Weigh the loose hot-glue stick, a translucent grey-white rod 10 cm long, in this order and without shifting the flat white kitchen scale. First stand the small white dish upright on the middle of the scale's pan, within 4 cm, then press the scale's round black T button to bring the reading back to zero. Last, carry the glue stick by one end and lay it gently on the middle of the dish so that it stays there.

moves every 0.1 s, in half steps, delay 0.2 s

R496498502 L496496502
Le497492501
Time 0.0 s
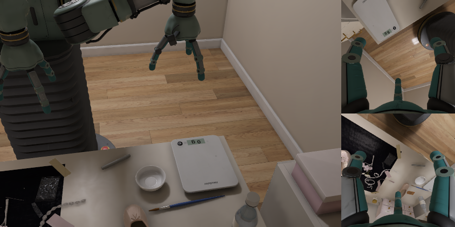C540 R410619415500600500598500519142t500418647i571541647m429541647e340567416 L507612444500600500402500481142t500582647i571459647m429459647e442576433

Le488470505
Le483450509
Le480436514
Le483428518
R499496502 L499496502e484424523
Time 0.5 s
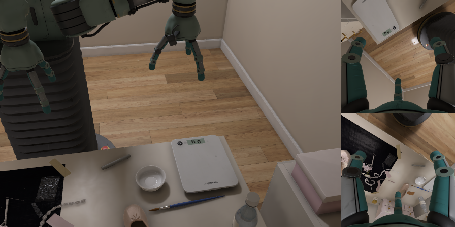C540 R410619415500600500598500519142t500418647i571541647m429541647e340567416 L507612445500600500402499481142t500582647i571459647m429459647e441571433

Le488422528
Le491422532
L497498501t500497500i498501500m502501500e493422535
L492506493499502497500t500489500i490506500m510506500e493448524
L486518485498504496500t500488500i490506500m510506500
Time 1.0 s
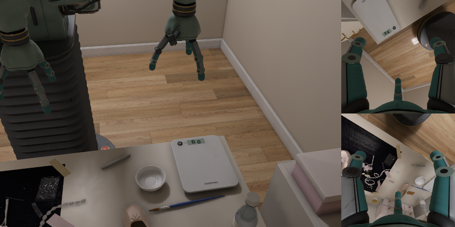C540 R410619415500600500598500519142t500418647i571541647m429541647e340567416 L507612445500600500402499481142t500582647i571459647m429459647e437556438

L477538468494514494500t500490500i490506500m510506500
L470554457487526490500t500493500i491505500m509505500
L464568446481538489500t500494500i490505500m510505500
L461572444476548486500t500495500i490505500m510505500e455526485
L459576443473552486500t500494500i491505500m509506500e464518490
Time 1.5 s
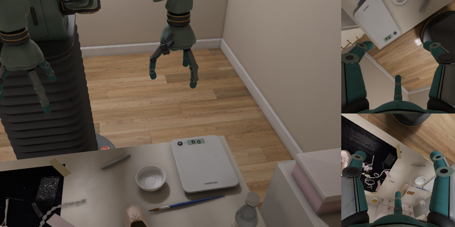C540 R410619415500600500598500519142t500418647i571541647m429541647e340567416 L504618439503600496401502490116t500567647i557467647m443467647e433551440

L461576444470552487500t500493500i490506500m510506500e477508496
L462578443469552489500t500492500i490506500m510506500e491510495
L464580444470552492500t500492500i490506500m510506500e507518492
L465582445469554493500t500492500i490506500m510506500e520524491
L468586448470554496500t500492500i490506500m510506500e535532488
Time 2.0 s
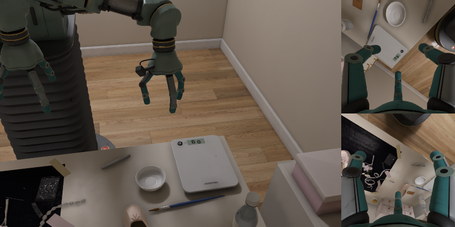C540 R410619415500600500598500519142t500418647i571541647m429541647e340567416 L496636425506596473405514527084t500556647i541476647m459476647e427555438

L470590452469550498500t500492500i490506500m511506500e548542486
L472592453472546500500t500489500i495503500m505503500e556552484
L477588461478534501500t500488500i495503500m505503500
L483578469488522500500t500488500i496502500m503502500
L488562481t500497499i495503499m505503499
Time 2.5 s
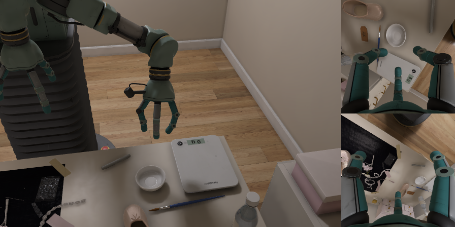C540 R410619415500600500598500519142t500418647i571541647m429541647e340567416 L491653415496589455417522552059t500543647i530482647m470483647e433560436

L493542489t500488496i482510493m518510493
L495522497t500497499i498501499m502501499
L496508500498500499500t500487497i487508495m513507495
Lt500501502i509495503m491495503
hold
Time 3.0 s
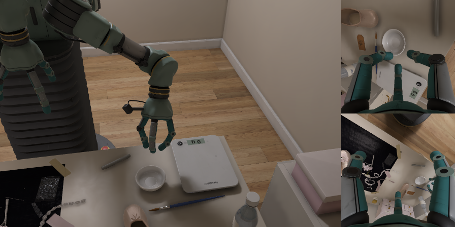C540 R410619415500600500598500519142t500418647i571541647m429541647e340567416 L489664411493588453421524557034t500530645i519488644m480489644e437570433

L499498502
hold
hold
hold
hold
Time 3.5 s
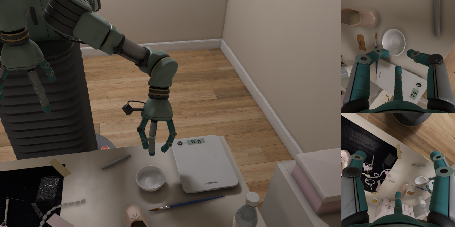C540 R410619415500600500598500519142t500418647i571541647m429541647e340567416 L489664411493588452421524556046t500531647i527484646m473485646e437570433

hold
L496494502
L495492504
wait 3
L497498501t500499500
L499510502t500495500i496502500m504502500
L498526503
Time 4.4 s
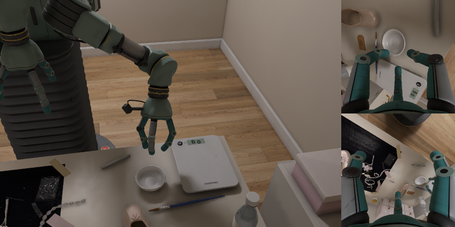C540 R410619415500600500598500519142t500418647i571541647m429541647e340567416 L489663411493588452421524556046t500531647i527484646m473485646e436570433

L497550501t500495500i496502500m504502500e511542493
L497564498t500495500i496502500m504502500
L495566492t500495500i496502500m504502500
L496556491500500500500t500495500i496503500m504502500
L494544490t500495500i496503500m504502500
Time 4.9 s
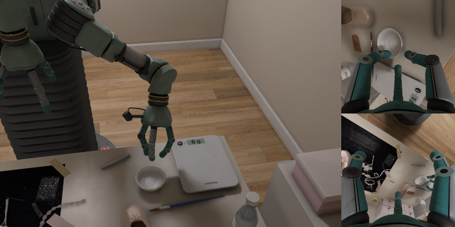C540 R410619415500600500598500519142t500418647i571541647m429541647e340567416 L489672411493588452421524556034t500524647i522487646m478487646e438575432

L494532490t500495500i496503500m504502500
L497518493t500495500i496502500m504503500
L497508498t500495500i496502500m504503500
Lt500495500i496502500m504503500
Lt500495500i496502500m504502500
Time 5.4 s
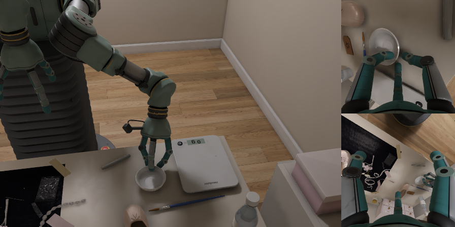C540 R410619415500600500598500519142t500418647i571541647m429541647e340567416 L488680409493588452421524557020t500516647i517490646m483490647e438583431

Lt500495500i496502500m504502500
Lt500495500i496503500m504502500
Lt500495500i498501500m504503500
Lt500495500i501500500m504503500
Lt500500499m505503500
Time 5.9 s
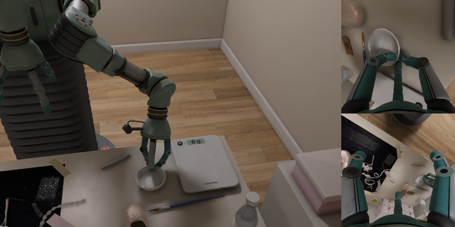C540 R410619415500600500598500519142t500418647i571541647m429541647e340567416 L488680409493588452421524556008t500509647i512493647m489494647e438584431

Lt500501500m505502500
Lm505503500
Lt500493497i492505496m507504495
Lt500486493i485509491m513507490
Lt500481489i479512486m519511484
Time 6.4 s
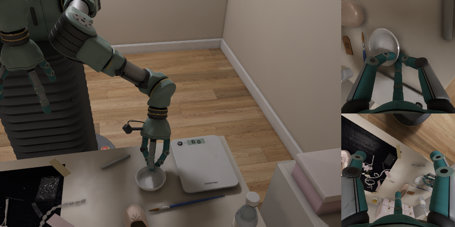C540 R410619415500600500598500519142t500418647i571541647m429541647e340567416 L488680409493588452421524556004t500508647i513493647m494497648e438584431

Lt500483490
Lm518511486
Lt500485491i481511488
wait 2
L499480502
L503462502
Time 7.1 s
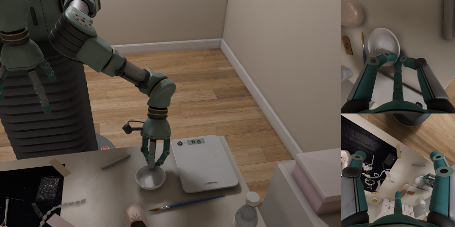C540 R410619415500600500598500519142t500418647i571541647m429541647e340567416 L488680409493588452421524557000t500505646i510494646m494496646e438584431

L518436509
L537424515
L571430529500498500500e563454519
L600448539e594470526
L620468545499496502500e612488531
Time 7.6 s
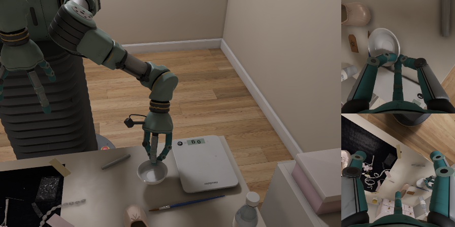C540 R410619415500600500598500519142t500418647i571541647m429541647e340567416 L492671410493588452421524556000t500505646i510494646m494496646e441576433

L628480546e617502537
L628488546
L624494546498498499500
L602510540
L577524532
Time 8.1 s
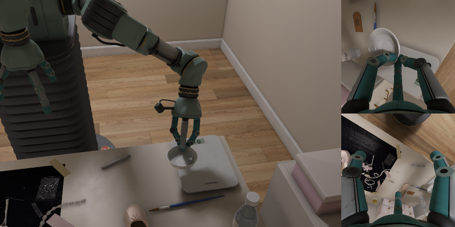C540 R410619415500600500598500519142t500418647i571541647m429541647e340567416 L516666418493587452420524555000t500505646i510494646m494496646e464575440

L544532519
L522528511
L507518504
hold
hold
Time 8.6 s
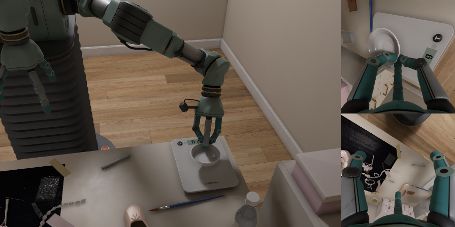C540 R410619415500600500598500519142t500418647i571541647m429541647e340567416 L529671423493587452420524555000t500505646i510494646m494496646e473581444

hold
hold
L498506499
L499516497
L500520496
L502516497
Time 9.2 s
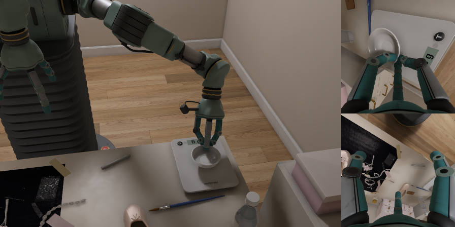C540 R410619415500600500598500519142t500418647i571541647m429541647e340567416 L529672423494587451420524554000t500505646i510494646m494496646e474583444

L501508498
hold
hold
hold
Li482511488
